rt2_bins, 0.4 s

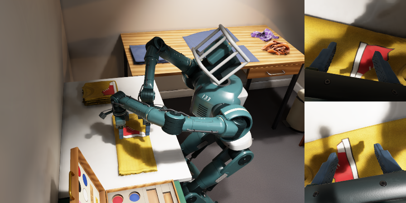R 407 17 90, 2 1 -100, 6 100 1, 70. L 538 4 81, -1 1 -100, -7 -100 -1, 70. Base. Camera 670 1024 1100, -22 -75 -63, -97 25 4

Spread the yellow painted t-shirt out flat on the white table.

0 127 126 108 128 128 128 93 130 128 111 130 128 128 92 128 128 128
